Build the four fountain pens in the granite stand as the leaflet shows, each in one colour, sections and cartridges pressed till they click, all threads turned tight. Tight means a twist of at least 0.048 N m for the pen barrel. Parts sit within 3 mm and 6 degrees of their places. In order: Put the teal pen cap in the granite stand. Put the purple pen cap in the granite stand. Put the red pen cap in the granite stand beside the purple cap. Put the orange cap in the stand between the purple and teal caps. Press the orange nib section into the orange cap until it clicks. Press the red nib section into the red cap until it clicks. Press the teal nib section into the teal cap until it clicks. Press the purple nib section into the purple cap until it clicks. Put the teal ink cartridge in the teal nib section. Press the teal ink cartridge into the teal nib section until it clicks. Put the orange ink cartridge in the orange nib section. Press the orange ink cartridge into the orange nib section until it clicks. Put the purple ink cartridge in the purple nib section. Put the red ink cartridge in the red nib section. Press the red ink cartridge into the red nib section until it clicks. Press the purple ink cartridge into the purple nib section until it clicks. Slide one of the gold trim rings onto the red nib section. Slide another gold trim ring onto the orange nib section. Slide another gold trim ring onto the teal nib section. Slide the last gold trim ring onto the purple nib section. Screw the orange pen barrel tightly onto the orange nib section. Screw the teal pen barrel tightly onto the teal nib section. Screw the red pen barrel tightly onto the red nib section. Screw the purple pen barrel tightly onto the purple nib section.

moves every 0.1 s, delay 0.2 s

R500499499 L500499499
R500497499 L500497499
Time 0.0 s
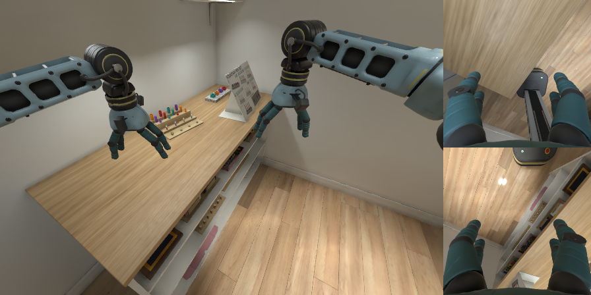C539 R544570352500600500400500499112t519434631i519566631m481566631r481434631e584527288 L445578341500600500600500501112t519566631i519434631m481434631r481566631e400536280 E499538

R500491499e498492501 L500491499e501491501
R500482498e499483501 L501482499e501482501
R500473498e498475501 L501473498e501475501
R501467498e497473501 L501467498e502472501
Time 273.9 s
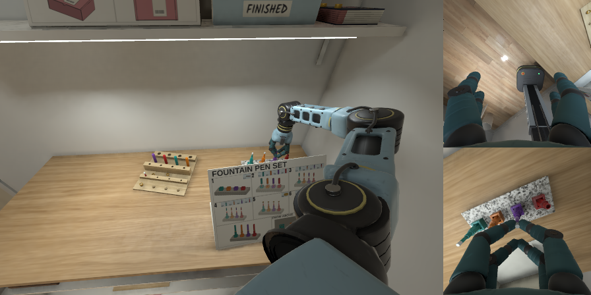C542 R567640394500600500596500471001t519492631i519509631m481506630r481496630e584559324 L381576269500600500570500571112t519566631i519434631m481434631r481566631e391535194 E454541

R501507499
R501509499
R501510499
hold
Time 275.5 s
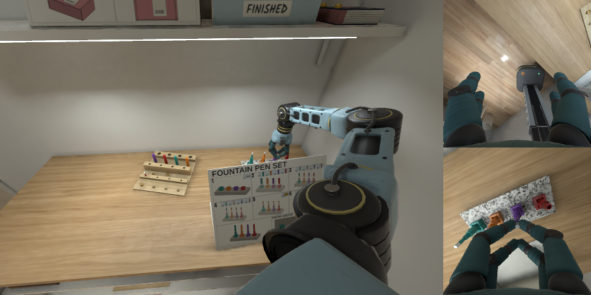C542 R567641394500600500596500471001t519492630i519509631m481506630r481496630e584559324 L381576269500600500570500571112t519566631i519434631m481434631r481566631e391535194 E454541

Rt500504498i500493497m500494497r500506497
Rt500499500i500501500m500501500r500499500
Rt500497500i500503500m500503500r500497500
Rt500495500i500505500m500505500r500495500
Rt500492500i500507499m500507500r500490500
Rt500494500i500505499
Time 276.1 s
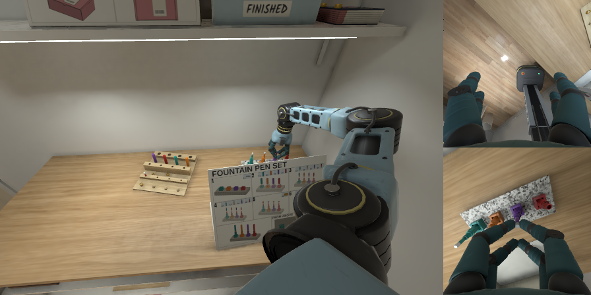C542 R567641394500600500596500471006t519490631i519512631m481509631r481494631e584559324 L381576269500600500570500571112t519566631i519434631m481434631r481566631e391535194 E454541

Rt500497500i500503500m500505500
Rr500496500
hold
hold
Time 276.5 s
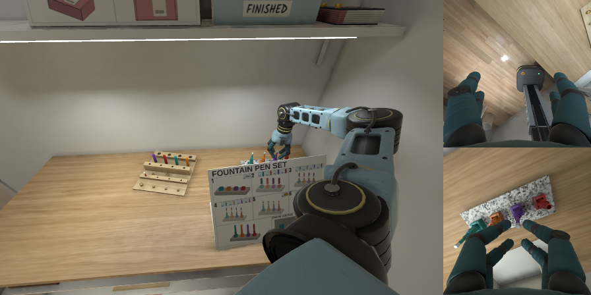C542 R567641394500600500596500471018t519483631i519517631m481516631r481485631e584559324 L381576269500600500570500571112t519566631i519434631m481434631r481566631e391535194 E454541

hold
R500491499
R500483499
R500477498
R500477498m500500501
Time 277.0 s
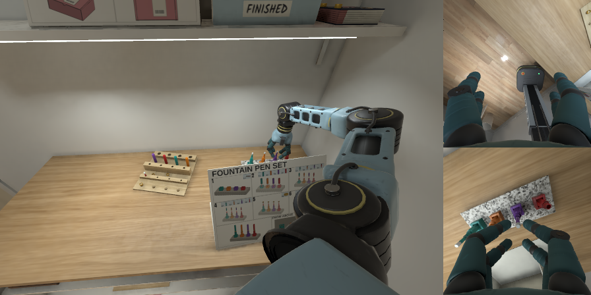C542 R567639394500600500596500471018t519483631i519517631m481516631r481484631e585558323 L381576269500600500570500571112t519566631i519434631m481434631r481566631e391535194 E454541

R500483498
hold
hold
hold
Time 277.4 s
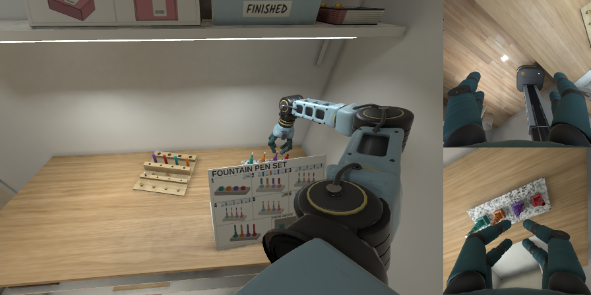C542 R567633394500600500596500471018t519483631i519517631m481516631r481484631e586557322 L381576269500600500570500571112t519566631i519434631m481434631r481566631e391535194 E454541

B501500501
B505504510
B512511526
B520519543
B526525556
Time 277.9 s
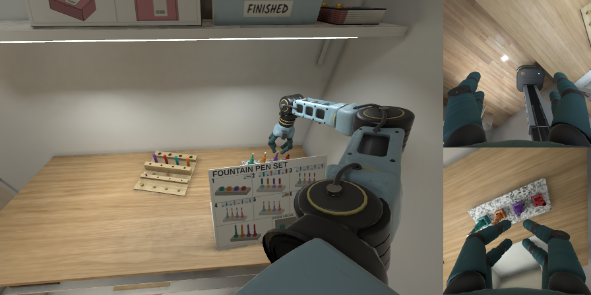C542 R566633394500600500596500471018t519483631i519517631m481516631r481484631e581557323 L381576269500600500570501571112t519566631i519434631m481434631r481566631e388535193 E454541

B530528563
B530527563
B526524557
B520519545
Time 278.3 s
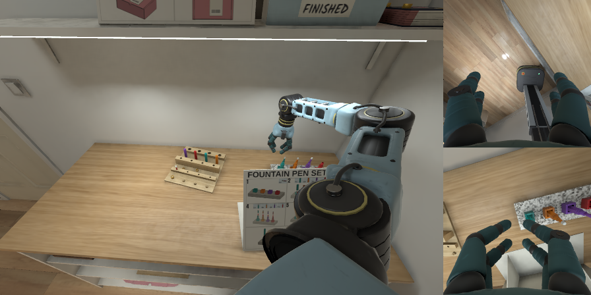C542 R567632394501600500596499471018t519483631i519517631m481516631r481484631e587557322 L381577269501600500570500571112t519566631i519434631m481434631r481566631e392535194 E454541

B513512528
B506505513
B508502513
B519502528
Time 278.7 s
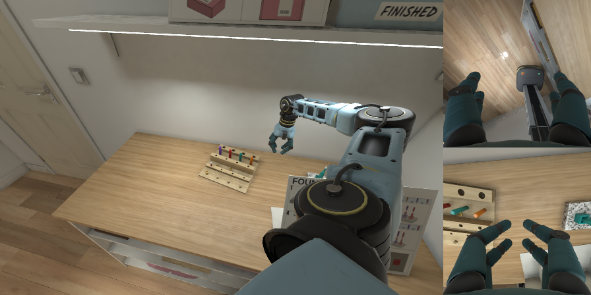C542 R568632394501600500596499471017t519483631i519517631m481516631r481483631e588557322 L382576269500600500570500571112t519566631i519434631m481434631r481566631e393534194 E454541

B531505546
B538507559
B541508564
B541508562
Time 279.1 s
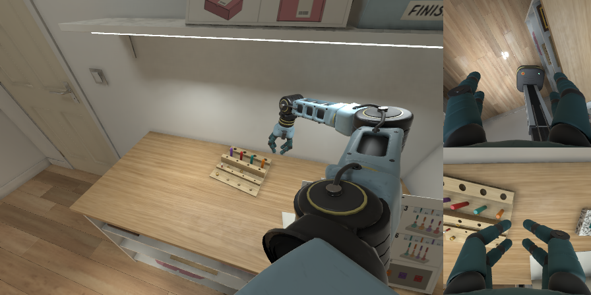C542 R565633394499600500596501471017t519484631i519517631m481516631r481483631e578557326 L380575270499600500570501571112t519566631i519434631m481434631r481566631e387535193 E454541

B535507553
B526505540
B514503523
hold
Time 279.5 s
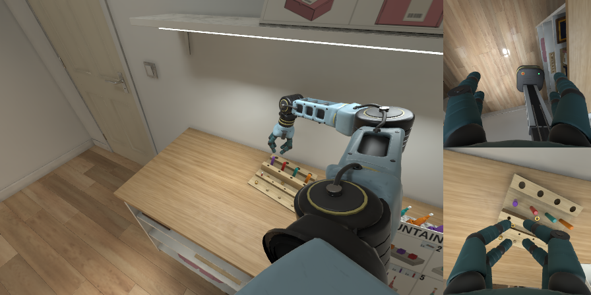C542 R568632393501600500596499471017t519483631i519517631m481516631r481483631e586557322 L382577269501600500570500571112t519566631i519434631m481434631r481566631e392534192 E454541

hold
hold
hold
hold
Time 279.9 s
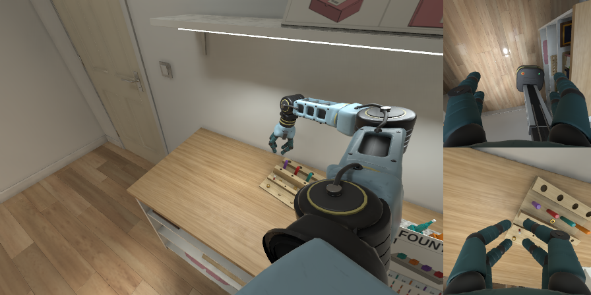C542 R567632394500600500596500471017t519484631i519517631m481516631r481483631e586557322 L382576269500600500570500571112t519566631i519434631m481434631r481566631e391534194 E454541

hold
hold
hold
hold
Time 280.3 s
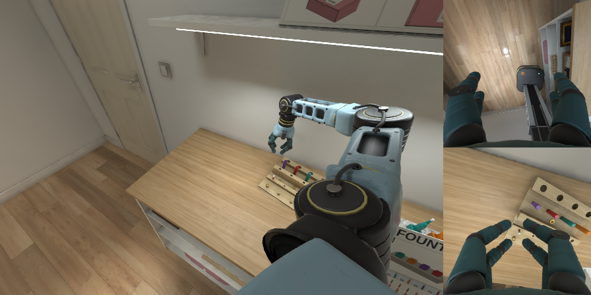C542 R567633394500600500596500471017t519484631i519517631m481516631r481483631e586557322 L381576269500600500570500571112t519566631i519434631m481434631r481566631e392535194 E454541

hold
hold
hold
R500501498 L500502498
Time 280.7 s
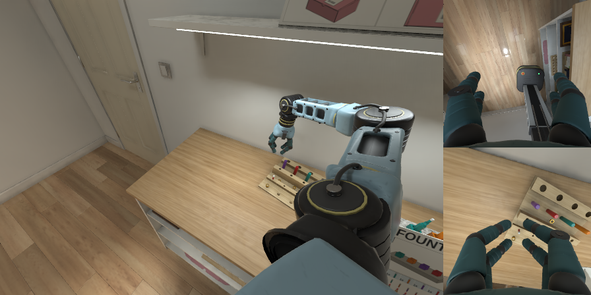C542 R567633394500600500596500471017t519484631i519517631m481516631r481483631e586557322 L381576269500600500570500571112t519566631i519434631m481434631r481566631e391535194 E454541

R500508498e499510501 L501508498e500509501
R501517498e499518501 L501518498e500518501
R500524499e499526501 L500525498e500525501
R500526499e499527501 L499527499e500527501
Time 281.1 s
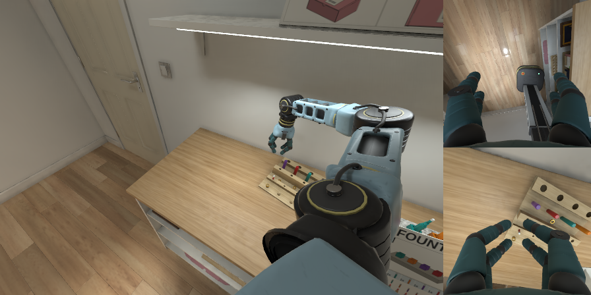C542 R567633394500600500596500471017t519484631i519517631m481516631r481483631e586557322 L381577269500600500570500571112t519566631i519434631m481434631r481566631e391535194 E454541

R500523499e499526500 L500523499e500525502
R500514498e500518500 L500515498e501516501
Le501508501
hold
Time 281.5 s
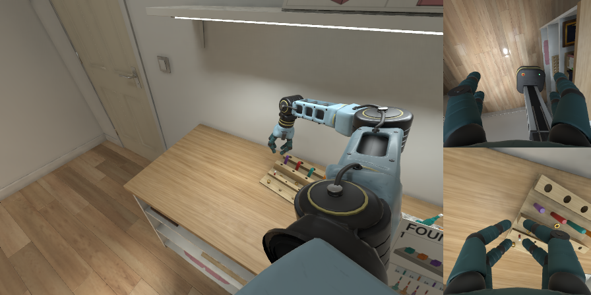C542 R567633394500600500596500471017t519484631i519517631m481516631r481483631e586557322 L381576269500600500570500571112t519566631i519434631m481434631r481566631e391535194 E454541

hold
hold
R500488499 L500500499
R500476499
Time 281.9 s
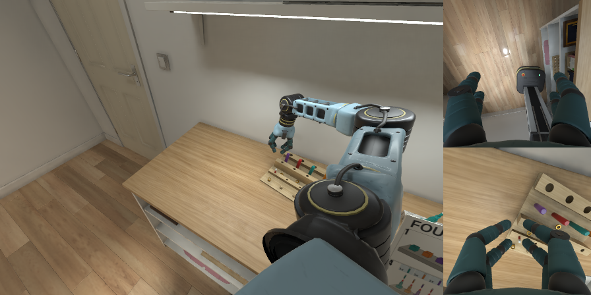C542 R567632394500600500596500471017t519484631i519517631m481516631r481483631e586557322 L381576269500600500570500571112t519566631i519434631m481434631r481566631e391534194 E454541

R500464499
R499462496
R497478485500501500500
R494500472500502500500
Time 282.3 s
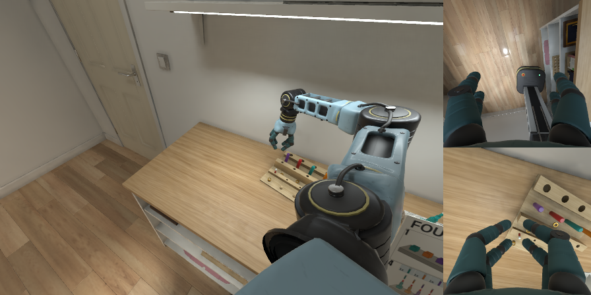C542 R567624394500600500596500471017t519484631i519517631m481516631r481483631e588555320 L381576269500600500570500571112t519566631i519434631m481434631r481566631e391534194 E454541

R492524462
R491539457500503500500
R491547458
R492547462499503501500
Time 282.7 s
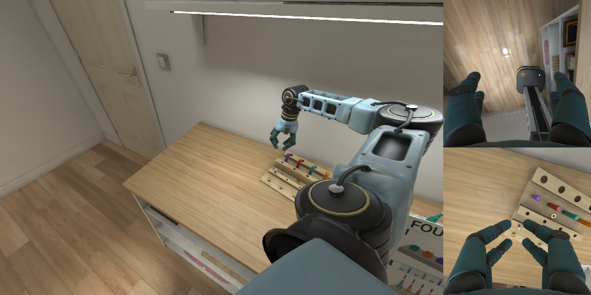C542 R564627383501600501595499469017t519484631i519517631m481516631r481483631e593552314 L381576269500600500570500571112t519566631i519434631m481434631r481566631e391534195 E454541

R494542474
R497533485
R499521493
hold
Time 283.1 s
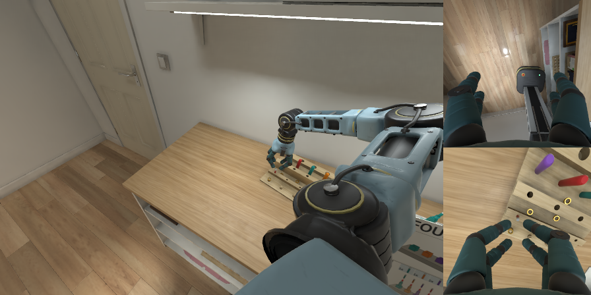C542 R562641374500600500594500466017t519484631i519517631m481516631r481483631e593551314 L381576269500600500570500571112t519566631i519434631m481434631r481566631e391534195 E454541

hold
R500499499
hold
R500501499
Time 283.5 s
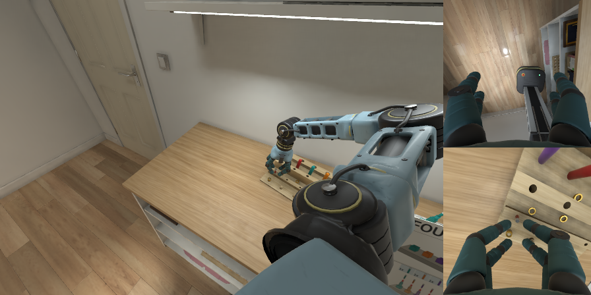C542 R562645373500600500594500466017t519484631i519517631m481516631r481483631e593552314 L381576269500600500570500571112t519566631i519434631m481434631r481566631e391534195 E454541

R500509499
R500516499
R500515499
hold
hold
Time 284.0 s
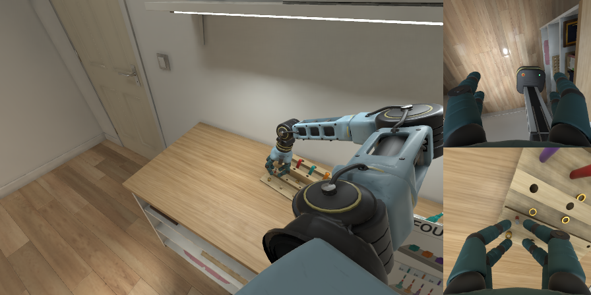C542 R562649373500600500594500466017t519484631i519517631m481516631r481483631e592553316 L381576269500600500570500571112t519566631i519434631m481434631r481566631e391534195 E454541

Rt500505500i500495500m500494500r500504500
hold
Ri500495500m500494500r500504500
Rt500505500i500495500m500494499r500504500
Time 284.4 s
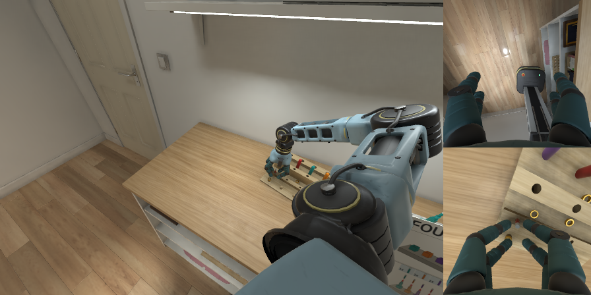C542 R562650373500600500594500466014t519486631i519515631m481514632r481485631e592553316 L381576269500600500570500571112t519566631i519434631m481434631r481566631e391534195 E454541

Rt500505500i500495500m500494500r500504500
Ri500495500m500494500r500504500
Rt500499500i500499500r500504500
Rr500504500
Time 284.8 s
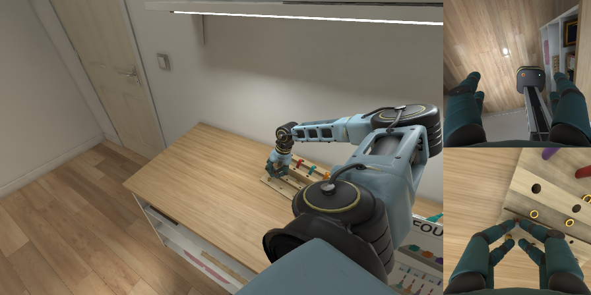C542 R562650373500600500594500466004t519491631i519511632m481507631r481489631e592553316 L381576269500600500570500571112t519566631i519434631m481434631r481566631e391534195 E454541

Rr500505500
Rt500503499i500495498m500495498r500503499
Rt500509497i500487495m500487494r500510495
Rt500514494i500480490m500480489r500517490
